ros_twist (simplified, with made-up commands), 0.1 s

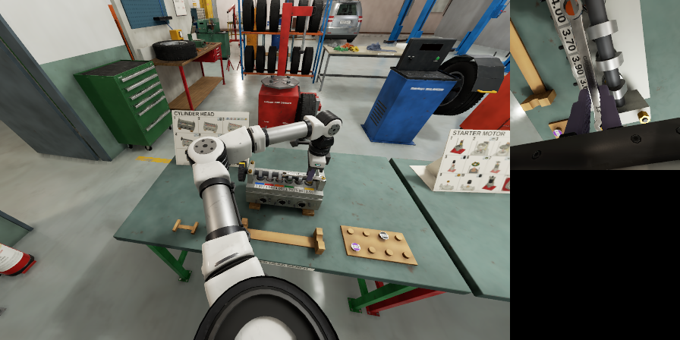R 744 -135 990, 0 1 -100, 100 -5 0, 14. Base. Camera 252 12 1471, 71 10 -69, 14 -99 0

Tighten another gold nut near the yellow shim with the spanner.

twist: {linear: {x: 0.042, y: -0.009, z: -0.009}, angular: {x: 0.02, y: -0.02, z: -0.84}}
gripper: {position: 0.000}
cmd_vel: {linear: {x: 0.000, y: 0.000}, angular: {z: 0.00}}
